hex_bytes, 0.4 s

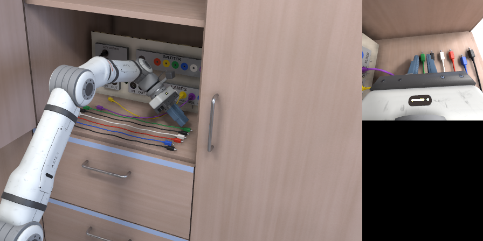R 35 619 1297, 69 67 -28, -37 0 -93, 20. Base. Camera 655, 2 43 90, 100 -5 0

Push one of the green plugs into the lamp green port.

7A68028D980B810811D20800800800
